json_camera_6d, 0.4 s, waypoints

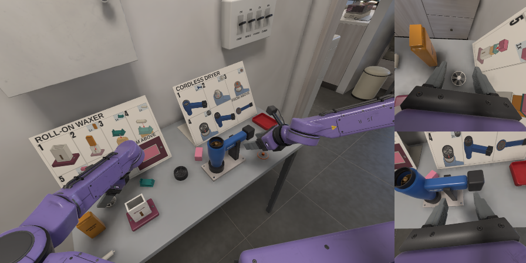R 216 37 687, -39 18 90, 77 -48 43, 62. L -342 231 646, -59 75 30, -39 -59 71, 62. Base. Camera 640, -8 -74 -67
{"right": {"position": [0.216, 0.037, 0.687], "rotation": [-0.505, -0.861, -0.051, 0.767, -0.476, 0.430], "gripper": 0.062}, "left": {"position": [-0.342, 0.231, 0.646], "rotation": [-0.708, -0.298, -0.640, -0.389, -0.591, 0.706], "gripper": 0.062}, "base": [0.000, 0.000, 0.000]}

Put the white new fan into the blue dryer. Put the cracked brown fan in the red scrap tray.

{"right": {"position": [0.066, -0.011, 0.620], "rotation": [-0.571, -0.816, -0.089, 0.681, -0.531, 0.505], "gripper": 0.062}, "left": {"position": [-0.342, 0.231, 0.646], "rotation": [-0.709, -0.298, -0.640, -0.389, -0.592, 0.706], "gripper": 0.062}, "base": [0.000, 0.000, 0.000]}
